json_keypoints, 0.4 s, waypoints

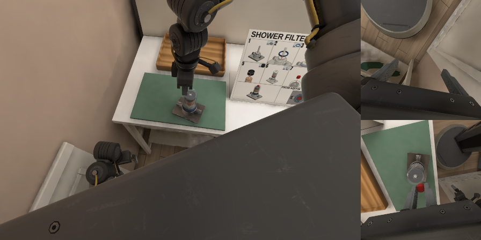R 419 -170 986, 0 0 -100, -89 47 0, 18. L 335 186 665, -4 5 -100, 16 99 4, 110. Camera 107 -23 1439, 40 -16 -90, -38 -93 0
{"right": {"points": [418.6, -170.1, 1106.0, 436.0, -178.5, 986.0, 402.1, -160.7, 986.0]}, "left": {"points": [339.7, 180.2, 785.1, 345.9, 249.8, 667.8, 324.6, 121.6, 662.8]}}

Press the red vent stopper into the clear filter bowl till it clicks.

{"right": {"points": [419.2, -192.2, 1101.1, 432.3, -198.9, 981.2, 406.6, -185.4, 981.1]}, "left": {"points": [339.8, 180.2, 785.0, 345.9, 249.8, 667.7, 324.8, 121.6, 662.6]}}
